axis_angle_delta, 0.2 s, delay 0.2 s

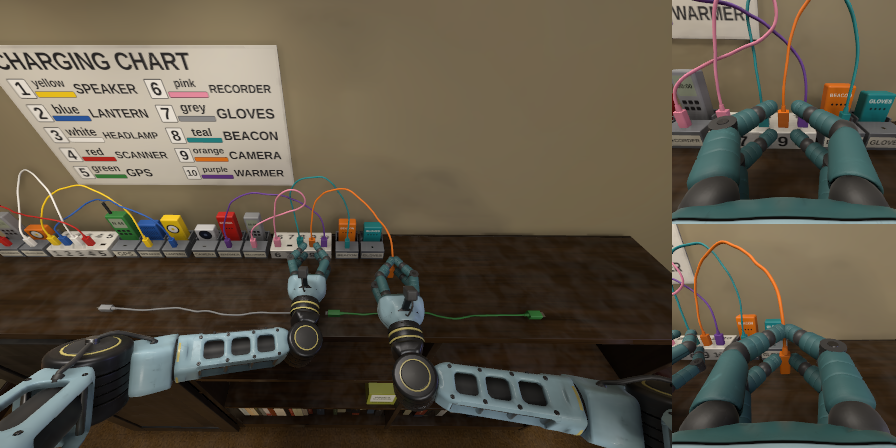R 494 -122 108, 100 0 0, 0 -100 -1, 0, tips 19 -4 131, 19 5 132, -19 12 131, -19 -10 130. L 572 62 69, 100 -1 4, -1 -100 0, 13, tips 19 15 131, 19 -14 131, -19 -15 131, -19 15 131. Base. Head 0 43. Camera 137 -2 572, 73 0 -68, 0 -100 0

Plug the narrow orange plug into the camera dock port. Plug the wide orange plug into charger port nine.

right position: -0.1 8.6 -0.3; rotation: -0.98 -0.03 -0.22 0.4; gripper: 0.0; thumb: 0.0 2.8 -1.9; index: 0.0 -4.1 -3.5; middle: 0.0 -4.0 -2.9; ring: 0.0 3.9 -2.9
left position: -7.8 5.2 2.0; rotation: 0.01 0.94 0.33 1.2; gripper: 1.3; thumb: 0.0 0.0 0.0; index: 0.0 0.0 0.0; middle: 0.0 0.0 0.0; ring: 0.0 -0.1 0.0
base: 0.0 0.0 0.0
head: 0.1 0.0
